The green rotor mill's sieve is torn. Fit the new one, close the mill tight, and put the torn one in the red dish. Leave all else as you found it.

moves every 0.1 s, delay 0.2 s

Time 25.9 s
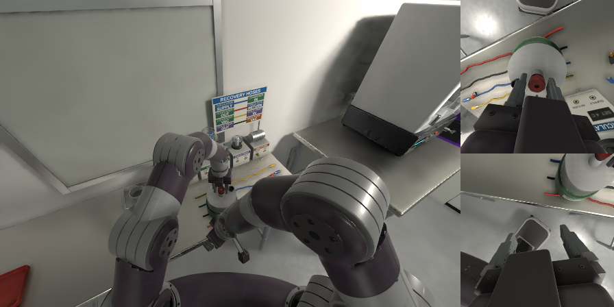C543 R486659315476595522568500573091e527545277 L487669369500600500401500510043e471566319

L500499499500500500460
L500499499500500500460
hold
L500499499500487500500
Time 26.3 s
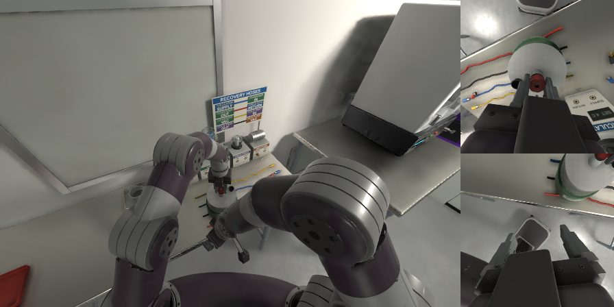C543 R486659315476595522568500573091e527545277 L487669369500600500400500510031e471566319

L500499499500465500500
L500499499500450500500
L500499499500446500500
L500499499500446501500
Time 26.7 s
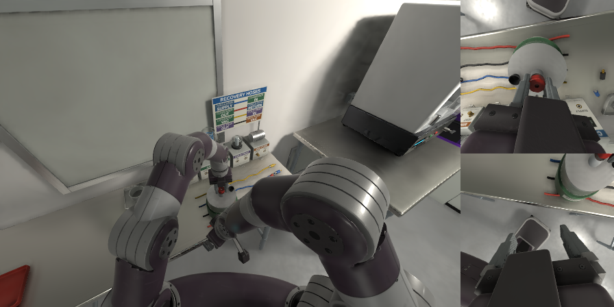C543 R486659315476595522568500573091e527545277 L487669369500600500403500475031e471566319

L500499499499446501500
L500499499499446500500
L500499498499445500500
L500499498499445501500
